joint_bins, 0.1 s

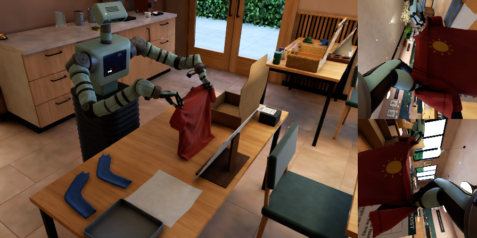R joints 54 36 -19 92 64 -62 -14, 665 -141 323, 67 1 -74, 42 82 39, 0, tips 11 37 105, 18 43 106, 2 44 105. L joints 56 46 -28 94 65 -53 -8, 663 158 323, 68 1 -74, -43 81 -39, 0, tips 9 -38 103, 18 -39 105, 2 -43 108. Torso joints 252. Base. Camera 1345 -1157 968, -48 72 -50, 82 57 2

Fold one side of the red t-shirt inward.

123 129 127 135 126 126 133 1 128 128 128 128 128 128 128 128 128 123 130 128 134 128 127 131 0 128 128 128 128 128 128 128 128 128 128 128 128 128
